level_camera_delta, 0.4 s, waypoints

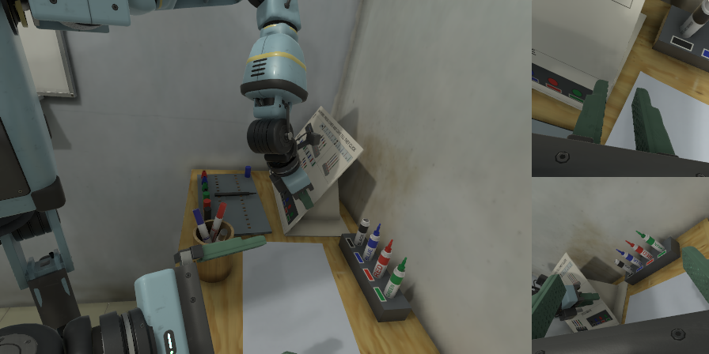R 29 258 196, 85 10 52, 34 65 -68, 110. L 136 372 569, 51 83 24, 33 7 -94, 24. Base. Camera 503, 5 49 87, 99 -11 0

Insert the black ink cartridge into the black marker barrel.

R500500500 L403520620479508553500 B500500500
